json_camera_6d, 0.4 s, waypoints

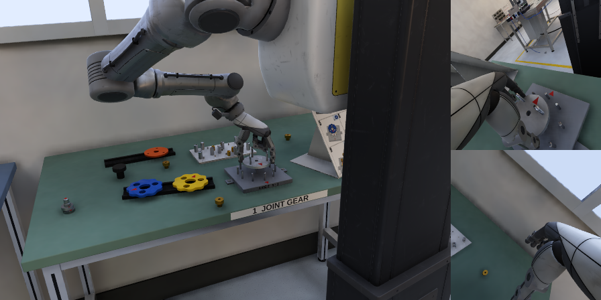R 279 -361 1299, 5 93 37, -49 -30 82, 104, tips 9 -10 133, 25 112 135, 7 113 135, -11 113 131. L 96 28 1141, 5 94 34, -99 -1 17, 54, tips 11 -3 134, 17 -98 136, 7 -48 68, -11 -47 61. Base. Camera 514, -5 -93 -37
{"right": {"position": [0.279, -0.361, 1.299], "rotation": [-0.867, 0.225, -0.443, -0.495, -0.296, 0.817], "gripper": 0.104, "thumb": [0.009, -0.010, 0.133], "index": [0.025, 0.112, 0.135], "middle": [0.007, 0.113, 0.135], "ring": [-0.011, 0.113, 0.131]}, "left": {"position": [0.096, 0.028, 1.141], "rotation": [-0.160, 0.347, -0.924, -0.986, -0.010, 0.167], "gripper": 0.054, "thumb": [0.011, -0.003, 0.134], "index": [0.017, -0.098, 0.136], "middle": [0.007, -0.048, 0.068], "ring": [-0.011, -0.047, 0.061]}, "base": [0.000, 0.000, 0.000]}

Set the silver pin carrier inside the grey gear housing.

{"right": {"position": [0.279, -0.361, 1.299], "rotation": [-0.868, 0.226, -0.443, -0.494, -0.297, 0.817], "gripper": 0.104, "thumb": [0.009, -0.010, 0.133], "index": [0.025, 0.112, 0.135], "middle": [0.007, 0.113, 0.135], "ring": [-0.011, 0.113, 0.131]}, "left": {"position": [0.096, 0.032, 1.143], "rotation": [-0.161, 0.348, -0.924, -0.986, -0.011, 0.167], "gripper": 0.039, "thumb": [0.013, -0.037, 0.131], "index": [0.018, -0.066, 0.133], "middle": [0.007, -0.048, 0.069], "ring": [-0.011, -0.046, 0.061]}, "base": [0.000, 0.000, 0.000]}
